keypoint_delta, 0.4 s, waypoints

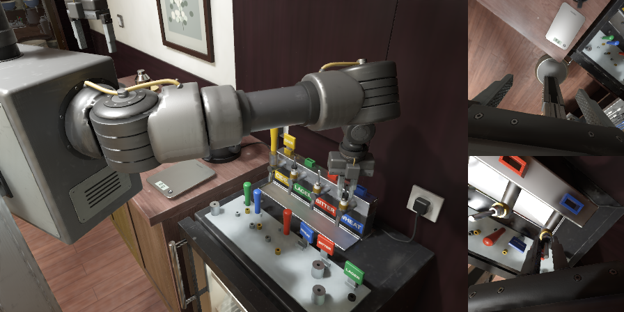R 287 588 733, 0 100 0, 99 0 -14, 18. L -386 206 933, 0 100 0, 87 0 -50, 110. Base. Camera 766, -2 53 85, 100 4 0

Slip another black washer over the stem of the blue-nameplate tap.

R500506500504499499496499500 L500500500 B500500500
